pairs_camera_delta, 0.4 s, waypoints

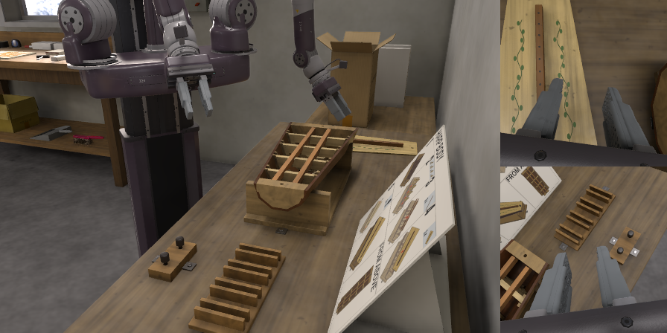R -105 -116 870, 27 90 -34, -94 16 -31, 30. L 301 -170 1373, 55 84 1, -53 35 -77, 45. Base. Camera 516, -2 -92 -40

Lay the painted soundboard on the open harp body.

R: position x=+0 y=+0 z=+0 rotation rx=+0.0 ry=+0.0 rz=+0.1 | L: position x=+24 y=+27 z=+71 rotation rx=-0.6 ry=-12.2 rz=-5.5 | base forward=+0 left=+0 turn_left=+0.0
